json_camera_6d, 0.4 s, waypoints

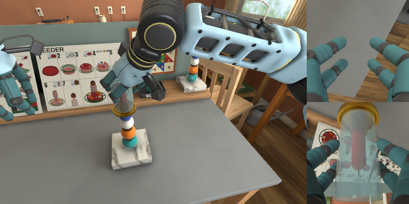R -85 -36 394, -44 38 82, -68 45 -57, 47, tips 19 -31 130, 19 32 131, -19 31 131, -19 -30 131. L -289 7 312, 0 79 62, 48 54 -69, 31, tips 18 24 131, 19 -23 131, -19 -23 131, -19 23 131. Base. Head -11 38. Camera 504, 0 -79 -62
{"right": {"position": [-0.085, -0.036, 0.394], "rotation": [0.582, 0.811, -0.060, -0.684, 0.448, -0.575], "gripper": 0.047, "thumb": [0.019, -0.031, 0.130], "index": [0.019, 0.032, 0.131], "middle": [-0.019, 0.031, 0.131], "ring": [-0.019, -0.030, 0.131]}, "left": {"position": [-0.289, 0.007, 0.312], "rotation": [0.875, -0.295, 0.384, 0.484, 0.540, -0.688], "gripper": 0.031, "thumb": [0.018, 0.024, 0.131], "index": [0.019, -0.023, 0.131], "middle": [-0.019, -0.023, 0.131], "ring": [-0.019, 0.023, 0.131]}, "base": [0.000, 0.000, 0.000], "head": [-0.200, 0.660]}

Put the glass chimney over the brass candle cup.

{"right": {"position": [-0.085, -0.029, 0.400], "rotation": [0.586, 0.808, -0.059, -0.678, 0.450, -0.581], "gripper": 0.033, "thumb": [0.019, -0.029, 0.130], "index": [0.019, 0.029, 0.131], "middle": [-0.019, 0.028, 0.131], "ring": [-0.019, -0.027, 0.131]}, "left": {"position": [-0.289, 0.007, 0.312], "rotation": [0.875, -0.294, 0.385, 0.484, 0.541, -0.688], "gripper": 0.030, "thumb": [0.019, 0.024, 0.131], "index": [0.019, -0.023, 0.131], "middle": [-0.019, -0.024, 0.131], "ring": [-0.019, 0.023, 0.131]}, "base": [0.000, 0.000, 0.000], "head": [-0.201, 0.661]}
